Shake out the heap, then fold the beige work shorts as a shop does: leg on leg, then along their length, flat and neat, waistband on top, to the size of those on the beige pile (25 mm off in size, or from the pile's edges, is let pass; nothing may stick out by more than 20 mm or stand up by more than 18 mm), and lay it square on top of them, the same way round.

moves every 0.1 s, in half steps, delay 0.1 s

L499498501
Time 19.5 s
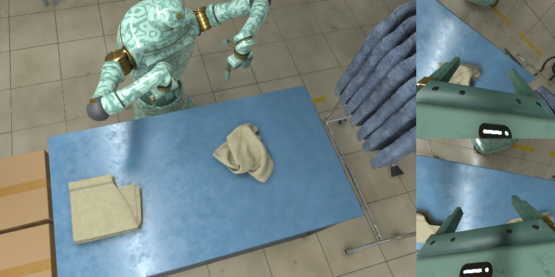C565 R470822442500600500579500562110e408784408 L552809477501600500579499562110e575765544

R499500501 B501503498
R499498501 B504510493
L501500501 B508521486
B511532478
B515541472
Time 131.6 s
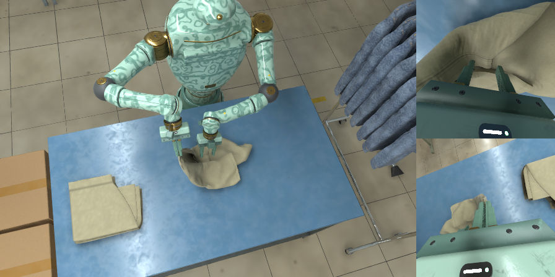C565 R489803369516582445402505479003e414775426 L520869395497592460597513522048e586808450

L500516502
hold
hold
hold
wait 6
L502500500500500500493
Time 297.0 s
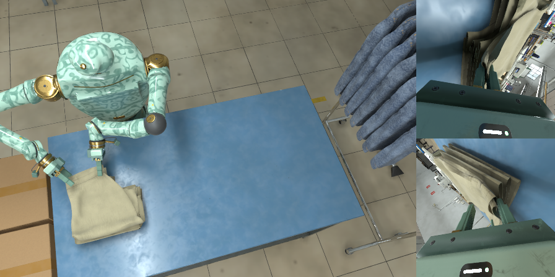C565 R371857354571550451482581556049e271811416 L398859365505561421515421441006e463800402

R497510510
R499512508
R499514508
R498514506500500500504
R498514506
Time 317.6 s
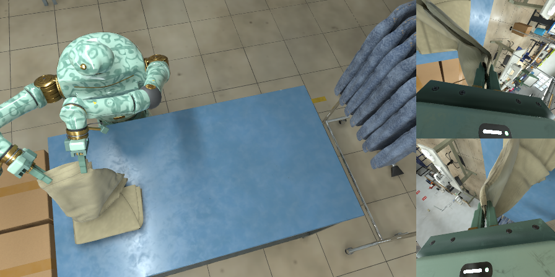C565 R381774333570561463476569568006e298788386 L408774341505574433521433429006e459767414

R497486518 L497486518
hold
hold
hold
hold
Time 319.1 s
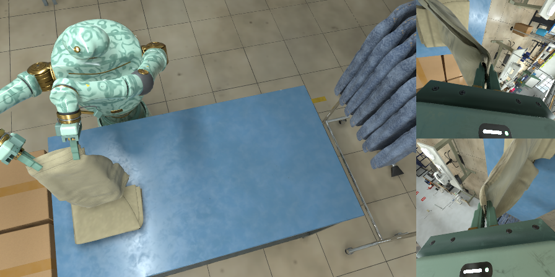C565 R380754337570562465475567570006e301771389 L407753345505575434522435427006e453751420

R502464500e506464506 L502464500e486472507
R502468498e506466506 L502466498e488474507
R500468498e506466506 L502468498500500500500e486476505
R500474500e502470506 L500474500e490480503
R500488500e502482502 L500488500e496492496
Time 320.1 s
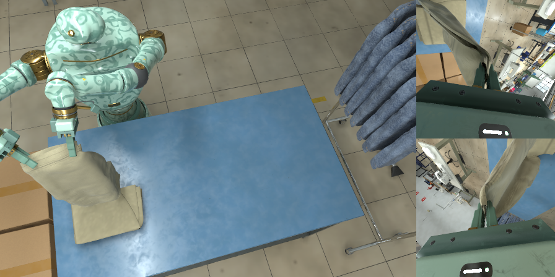C565 R381744336570563466475566570006e303760391 L408744344504576435522435427006e449743421

hold
R502496504502502502500 L504498504502502502500
R507494508504504504500 L508498505506504504500
R511494511506506506500 L513498507508504505500
R513494513509506507500 L513496509509506507500
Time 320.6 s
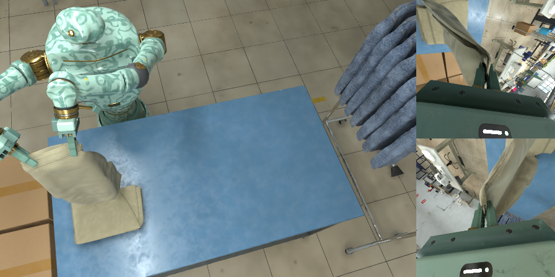C565 R382744337568565466475564572006e304758391 L409744344502578437521438425006e449743421

R513492515509506507500 L515498509509506507500
R515490515511506509500 L515498511509506507500
R515492515511506509500 L517498511511508509500
R515492517511508509500 L517498511513508509500
R515492515513508509500 L517498509513508509500
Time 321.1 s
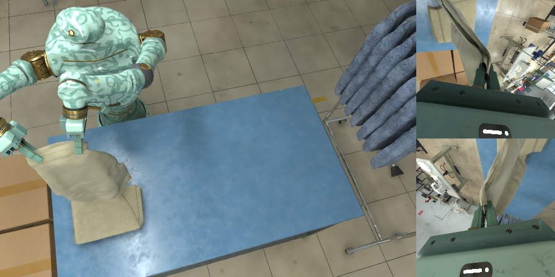C565 R386743340561573468475556579006e309752390 L413744346492583444521447418006e453743421

R515490517513508509500 L515498511511508509500
R515490517511508509500 L517498511511506509500
R513492515509508507500 L517498509511506507500
R513492513509506507500 L515498509511506507500
R511492513511506507500 L511498509509506507500
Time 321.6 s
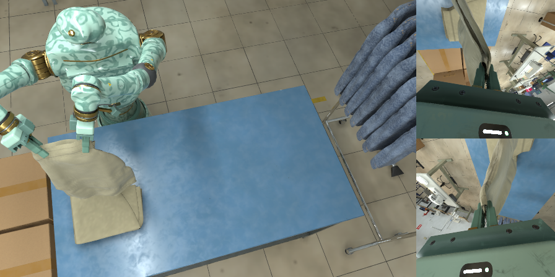C565 R389741344553580472477545586006e315746391 L417744348482587454519457412006e456743421

R511492511508504505500 L513498507506506506500
R509494509506504506500 L511498507506504504500
R504496506
L500498504
L500498502500500500500
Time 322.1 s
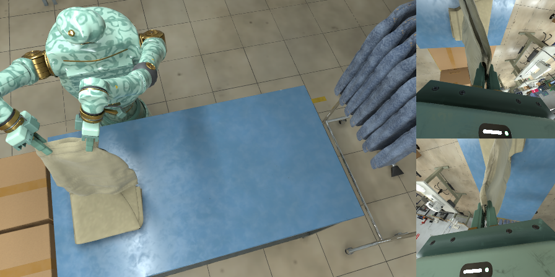C565 R392740346548584475478539589006e320741391 L419744349477588459518463409006e457742421

hold
hold
hold
hold
hold
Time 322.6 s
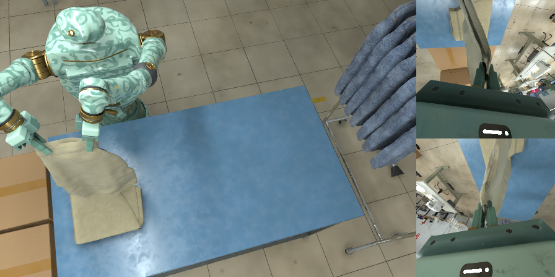C565 R392740346548584475478539589006e320741391 L419744349477588459518463409006e457742421

hold
hold
hold
hold
hold
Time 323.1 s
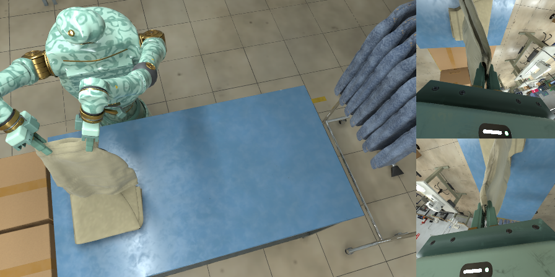C565 R392740346548584475478539589006e320741391 L419744349477588459518463409006e457742421

hold
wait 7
R497498512502500500500 L499498510502502500500
R495498520 L495498518
R492498525502500500500 L492498525502500502500
R492498527504500500500 L492498529504500502500
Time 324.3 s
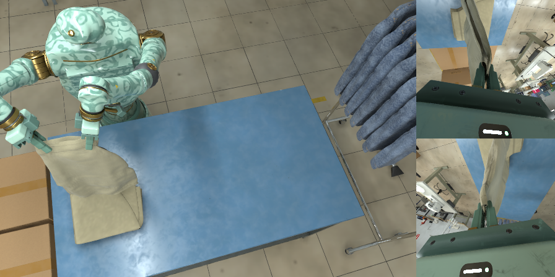C565 R391740348548584476478538590006e319741392 L419744351477589460517463409006e458743421

R492498529 L492496531
R492498533504502502500 L492496531504500500500
R490498535506502502500 L490498535506502500500
R488498535506500500500 L491498537506502500500
R489498537506500500500 L489498537506502502500
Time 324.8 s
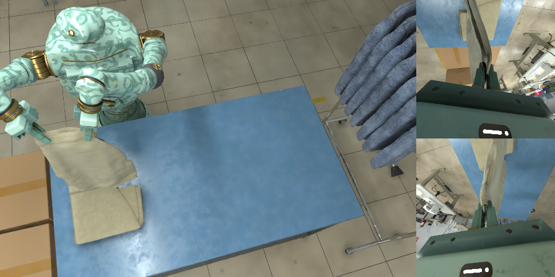C565 R389740356547585479479535591006e315742393 L416744359476590464517467407006e463744421

R489498539 L487498537506500502500
R489498539504500502500 L489496539506500502500
R487498541506500502500 L489496541
R487498541506502502500 L489498541506502500500
R489500541506502500500 L487500541506502500500
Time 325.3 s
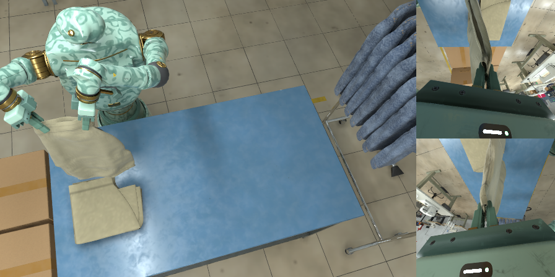C565 R385740366547587482479531593006e311742394 L413744369475591468517471406006e467742422

R489502541506500500500 L487500541506502502500
R487504543506500502500 L487502543506500502500
R487506543506500502500 L487506543506500500500
R487508541506500500500 L487508541504502500500
R487510537506500500500 L487510539504502502500
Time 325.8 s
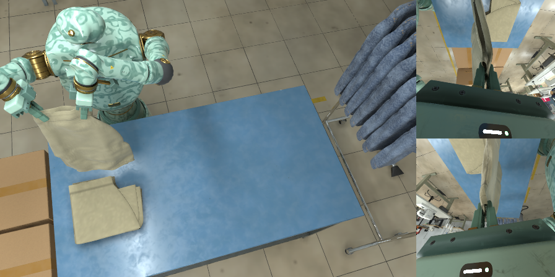C565 R382741376546587486480526594006e306743396 L410746380475593472517476404006e471740424

R488512535504500502500 L488512535506502502500
R492512531504500502500 L492512531
R492514529504500500500 L492512529504500500500
R494516525504500500500 L492516525504500500500e506510496
R494520523504500502500 L493520521504500500500
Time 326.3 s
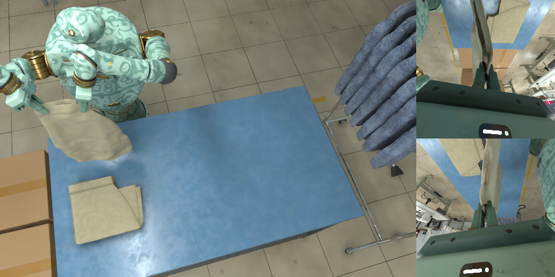C565 R379745384546588489480523595006e302746397 L407750388474594476516479403006e475741425

R495522518504500502500 L495522518504502502500
R495522516 L497520516504502502500
R495520514504500500500 L497518514
R495516512 L495516512502500500500
R497510508 L496510506
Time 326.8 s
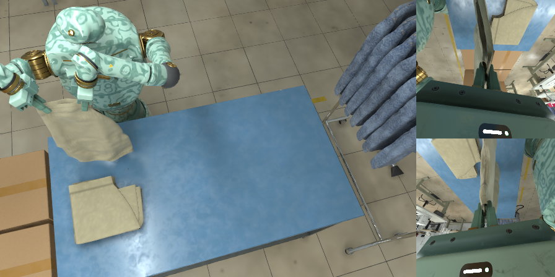C565 R378751388546589492480520596006e299750397 L406755392473594479515482403006e477744423

hold
hold
hold
hold
hold
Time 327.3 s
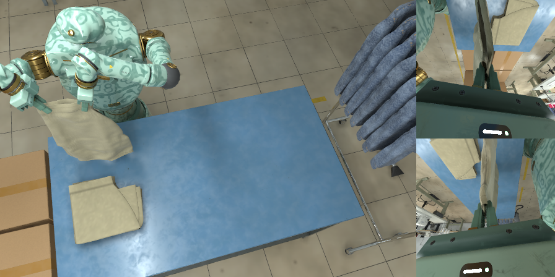C565 R378752389546589492480519596006e298751397 L405756392473594479515483403006e477745423

hold
hold
hold
hold
hold
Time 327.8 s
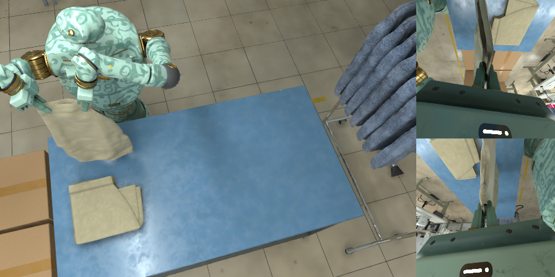C565 R378752389546589492480519596006e298751397 L405756392473594479515483403006e477745423

hold
hold
hold
hold
hold
hold
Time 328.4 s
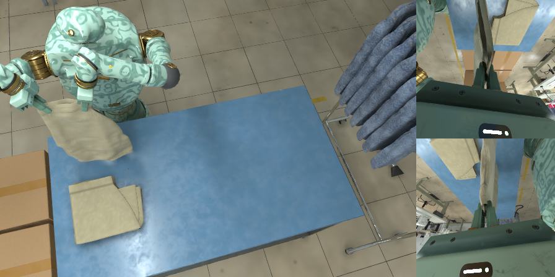C565 R378752389546589492480519596006e298751397 L405756392473594479515483403006e477745423

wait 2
R503504492 L502504494
R505510484 L505510486
R506512477 L506512477
R506512473 L508512473
R508512469 L508512469
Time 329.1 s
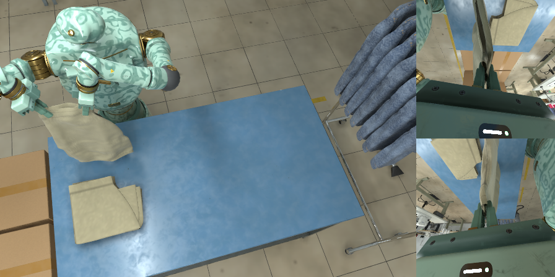C565 R379754385546589492480519596006e299752396 L406759388473594479515483403006e477747422

R508512467 L510512467
R509510463498500500500 L509510463
R509510459 L511510459498498500500
R511510459496500500500 L511508457e487518489
R511510457 L511510457496500500500e489522489
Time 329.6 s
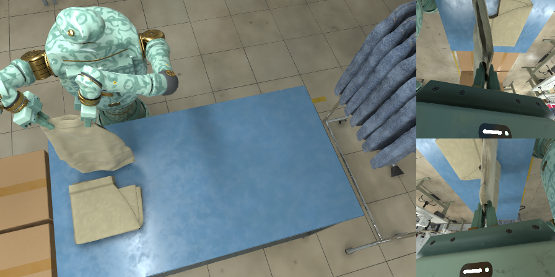C565 R381757375546589491480520596006e301754394 L409762378474594479516482403006e476751420

R511510457496500500500 L511512457496500498500e489522491
R509512457496500498500 L511512457494498498500e489522491
R509514457494500498500 L511512457494498498500
R509514457494500498500 L511514457494498500500
R509514459494498498500 L509514459494498498500
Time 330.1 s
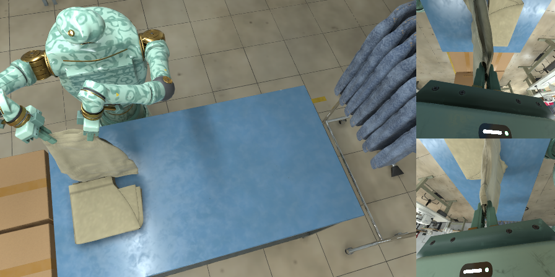C565 R384761363546588488480524595006e304756391 L412765366475593475516478404006e472756417

R509516461492498499500 L507514461492498499500
R507514463492498499500 L507514463492498499500
R506514466492498499500 L508514465492498499500
R506514468492498499500 L506514470492498497500
R504514472492498497500 L504512472492498497500
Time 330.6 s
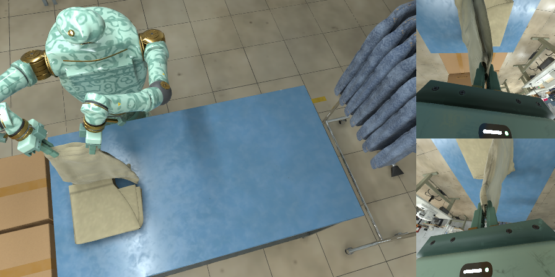C565 R386765352548586483478530593006e306758389 L414770356476592469517472405006e469761415

R504512476494498496500 L504510476494496498500
R503510480496498498500 L505508482496498498500
R501504488 L503504490496498498500
R500500496498500500500
R500498502
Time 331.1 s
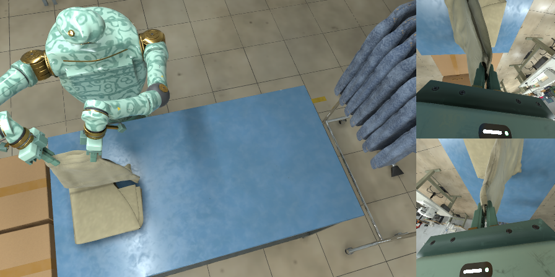C565 R387768347549585481477534591006e307761388 L415772351479591464518468407006e467764414

hold
hold
hold
hold
hold
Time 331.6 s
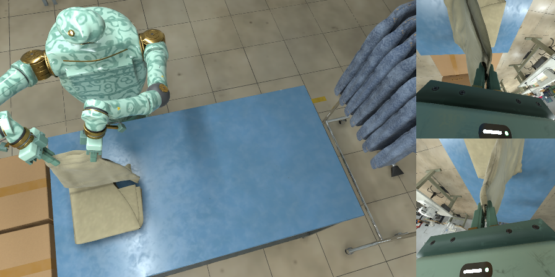C565 R387768347549585481477534591006e307761388 L415772351479591464518468407006e467764414

hold
hold
hold
hold
hold
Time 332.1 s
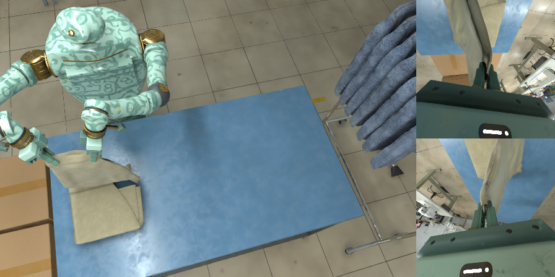C565 R387768347549585481477534591006e307761388 L415772351479591464518468407006e467764414

hold
R502500494496500498500 L502500494496500500500
R503504484492498499500 L503502484492498499500
R502506476490498497500 L504504476490498497500
R504506472488496497500 L504506474488498497500
R504506468486496497500 L506506470486496497500
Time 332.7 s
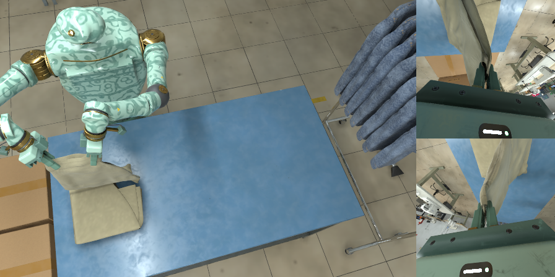C565 R388769343551583476477540589006e307762388 L416773347480589459519462409006e467765414

R506506466484496495500 L508504467484496495500
R507504463482496495500 L508502465482496495500
R507502463482496495500 L505502464482496495500
R507502463480496495500 L507502463480496495500e496520496
R507502463478496496500 L509502463478496496500e500522496
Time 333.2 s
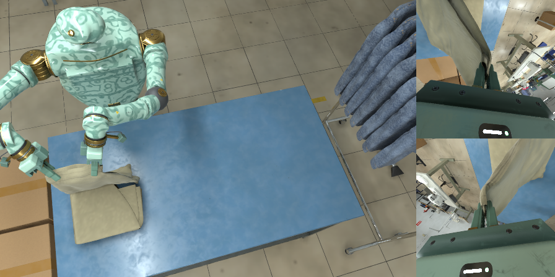C565 R390771333555576466475553581006e307766387 L417774337485583446520449417006e466769413

R507502463480498495500 L508500465478496496500e500518496
R507500463480498495500 L508500465480496495500
R508500467482496495500 L506500468482496495500
R506500470482496495500 L508498471484496495500
R504500474484498495500 L506498475484496497500
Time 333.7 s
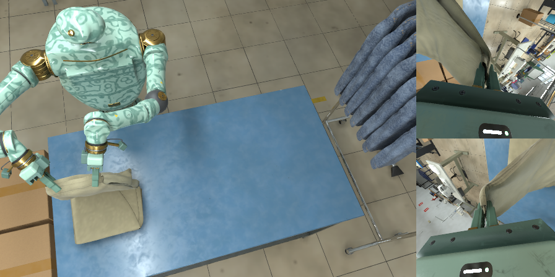C565 R392772323559567456475567570006e308770386 L419775328490572431520434428006e465773412

R505498482488498497500 L505498480486498497500
R503498490 L503498490
R502496498496500498500
hold
hold
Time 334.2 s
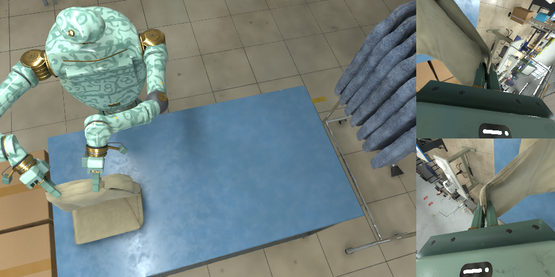C565 R392772319561562451476573564006e308772385 L420775324492567426519429433006e465774412

hold
hold
hold
hold
hold
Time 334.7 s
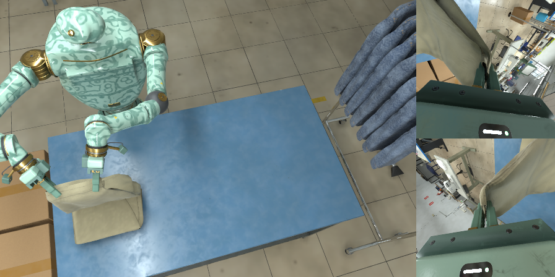C565 R392772319561562451477573564006e308772385 L420775324492567426519429433006e465774412

hold
hold
hold
hold
hold
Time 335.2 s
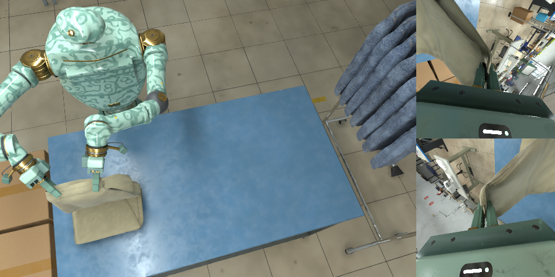C565 R392772319561562451477573564006e308772385 L420775324492567426519429433006e465774412

hold
hold
R500498498498500500500 L502498496496498498500
R501498492494498498500 L501496490494498498500
R503500486492498497500 L503496486492500497500
R503500484490500495500 L503496486490500495500
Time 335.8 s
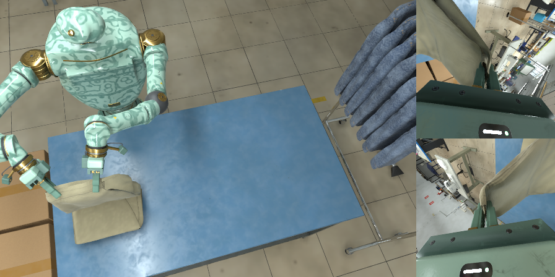C565 R393772318561561450476574563006e308773385 L420775323493566425520427434006e465775412

R505498484487500493500 L505496484488498495500
R505498482487498493500 L505494482488498495500
R503498482488498495500 L505494482487500493500
R503498482488500495500 L505496482487500493500
R503500484487500493500 L505496482488498495500
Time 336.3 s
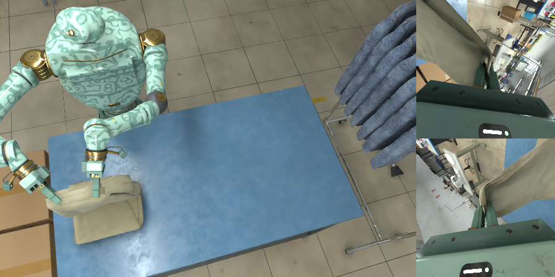C565 R393772313565553445480581555006e308776385 L421774318497558419516420442006e465775412

R505500484489500493500 L503496484488498495500
R503500486492500495500 L503496486490500495500
R503498490492500497500 L503496490492500495500
R502498496
L500496500
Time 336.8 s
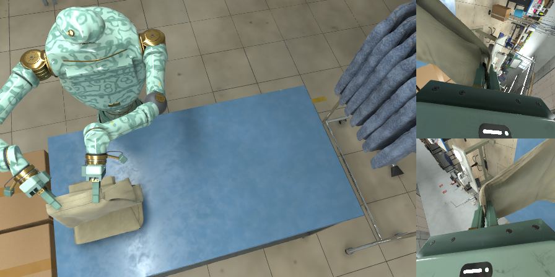C565 R394773308567545441484586548006e309780385 L422774313500551414512415449006e464776412

hold
hold
hold
hold
hold
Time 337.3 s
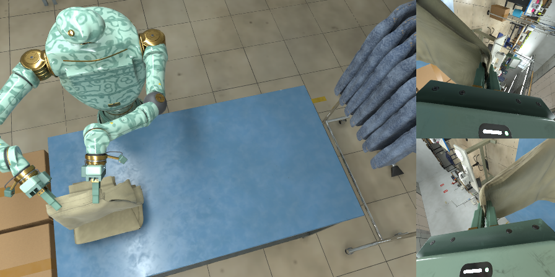C565 R394773308567545441484587547006e309780385 L422774313500550414512414450006e464776412

hold
hold
hold
R497492510504500500500 L499492512504500502500
R495486520508500501500 L495488520508502503500
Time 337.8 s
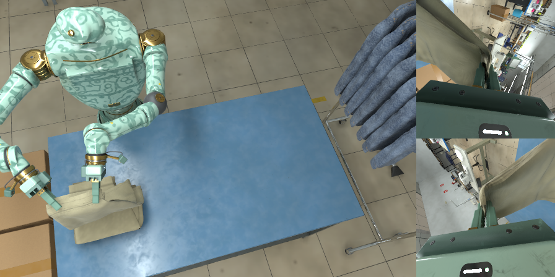C565 R394773308567545441484587547006e309780385 L422774313500550414512414450006e464776412

R494482528510500503500 L494482527510502503500
R494480530512502505500 L494482530512502503500
R492478533514502505500 L492480533514502503500
R492476535514502505500 L492478535514502505500
R493474537514502505500 L493476537514502505500
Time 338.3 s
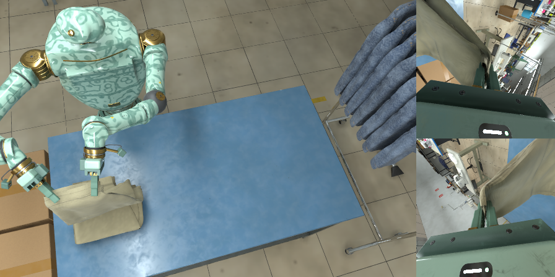C565 R393769315565552445482581556006e308775385 L421770320497559419514420441006e464773412

R493472539516502505500 L493476539516502505500
R493470541518504505500 L493472539518502505500
R493468541519504507500 L493472539519504507500
R495466542519504507500 L493468541519504507500
R497464544521504507500 L497466542519504507500
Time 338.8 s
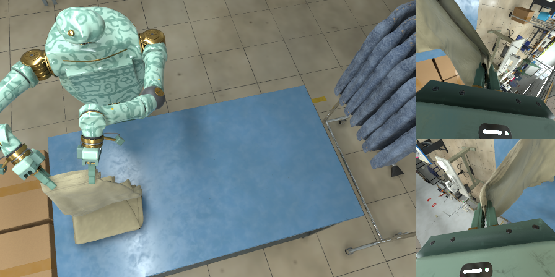C565 R391762325561563452480571568006e308767386 L419764329492570429516431429006e462766413

R497462544521504507500 L497464544521504507500
R497458544521504507500 L497464544521506507500
R497460548521504507500 L495464544521506507500
R495464548521504507500 L493466547521504507500
R494466551519504507500 L492470551520504505500
